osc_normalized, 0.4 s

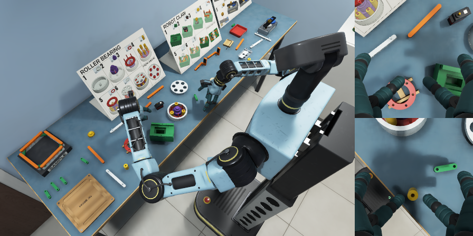R 414 -125 61, 25 30 -92, 76 -65 0, 112, tips 19 -66 131, 19 66 131, -19 21 131, -19 -22 131. L 570 213 131, 31 -27 -91, -66 -76 0, 112, tips 19 66 131, 19 -66 131, -19 -21 131, -19 21 131. Base. Camera 40 538 1030, 35 -41 -84, -76 -65 0

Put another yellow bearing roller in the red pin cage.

[-0.003, 0.013, -0.150, 0.000, 0.001, -0.062, -1.00, 0.000, 0.000, 0.000, 0.000, 0.000, 0.000, 0.000, 0.000, 0.000, 0.000, 0.000, 0.000, 0.000, 0.000, 0.000, 0.000, 0.000, 0.000, -1.00, 0.000, 0.000, 0.000, 0.000, 0.000, 0.000, 0.000, 0.000, 0.000, 0.000, 0.000, 0.000, 0.000, 0.000, 0.000]
